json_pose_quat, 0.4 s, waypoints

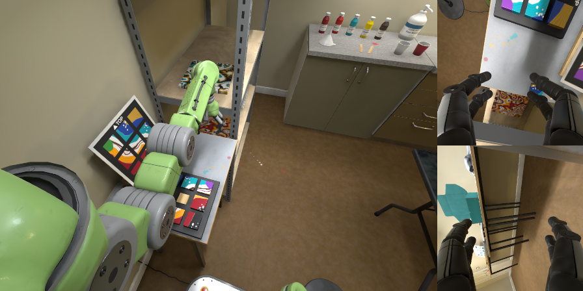R -13 -261 740, -90 -26 -36, 35 10 -93, 126, tips 18 -74 147, 18 74 147, -18 74 147, -18 -74 147. L 647 277 1026, -4 -1 -100, -32 95 0, 65, tips 18 41 147, 18 -40 147, -18 -40 146, -18 41 147. Base. Head 20 51. Camera 106 27 1652, 59 22 -78, 35 -94 0
{"right": {"position": [-0.013, -0.261, 0.740], "rotation": [0.342, -0.496, -0.659, 0.451], "gripper": 0.126, "thumb": [0.018, -0.074, 0.147], "index": [0.018, 0.074, 0.147], "middle": [-0.018, 0.074, 0.147], "ring": [-0.018, -0.074, 0.147]}, "left": {"position": [0.647, 0.277, 1.026], "rotation": [0.021, 0.160, -0.987, 0.004], "gripper": 0.065, "thumb": [0.018, 0.041, 0.147], "index": [0.018, -0.040, 0.147], "middle": [-0.018, -0.040, 0.146], "ring": [-0.018, 0.041, 0.147]}, "base": [0.000, 0.000, 0.000], "head": [0.356, 0.892]}

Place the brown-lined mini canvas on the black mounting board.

{"left": {"position": [0.658, 0.275, 1.016], "rotation": [0.001, 0.188, -0.982, 0.000], "gripper": 0.066, "index": [0.018, -0.041, 0.147], "middle": [-0.018, -0.040, 0.147], "ring": [-0.018, 0.040, 0.147]}, "head": [0.353, 0.892]}
